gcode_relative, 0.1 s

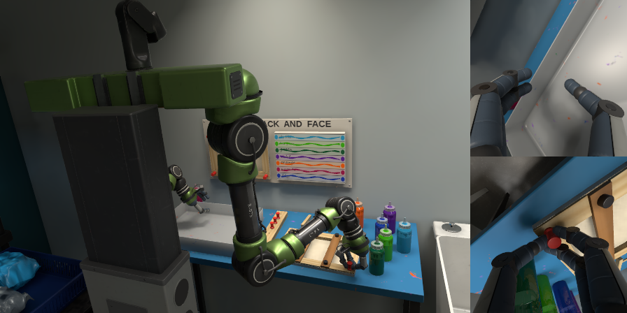R 395 -463 33, 28 12 -95, 47 85 25, 0, tips 0 -6 143, 12 14 147, -12 -1 143. L 640 223 87, 72 -26 -64, -68 -44 -59, 46, tips 0 32 145, 12 -31 147, -12 -31 147. Base. Camera -713 -571 805, 87 40 -30, 38 -92 -10

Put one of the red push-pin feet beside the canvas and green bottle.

T1 G91 G1 X0.8 Y-0.8 Z2.9
T1 M100 (thumb) 0.0 -3.5 2.0
T1 M100 (index) 0.0 6.0 3.5
T1 M100 (middle) 0.0 2.0 1.1
T2 G91 G1 X0.0 Y0.0 Z0.0 A0.0 B0.0 C0.0 S46.2
